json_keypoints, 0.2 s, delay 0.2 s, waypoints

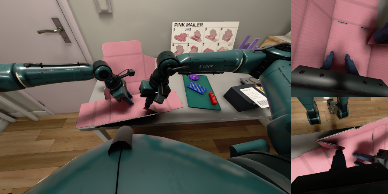R 361 -70 56, 0 28 -96, 1 96 28, 0. L 438 5 18, 2 -40 -92, -100 -3 0, 36. Base. Head -10 49. Camera 103 -14 417, 64 -12 -76, -18 -98 0
{"right": {"points": [360.7, -104.4, 171.2, 360.6, -80.0, 53.3, 360.7, -60.8, 59.0]}, "left": {"points": [435.6, 52.7, 127.7, 409.8, 4.2, 17.4, 465.3, 5.9, 17.7]}, "base": [0.0, 0.0, 0.000], "head": [-0.182, 0.862]}

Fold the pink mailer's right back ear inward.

{"right": {"points": [443.2, -238.1, 193.1, 435.7, -181.9, 86.8, 435.1, -164.5, 98.1]}, "left": {"points": [434.3, 53.3, 113.8, 408.7, 4.8, 3.4, 464.7, 6.5, 3.9]}, "base": [0.2, 0.0, 0.000], "head": [-0.173, 0.854]}
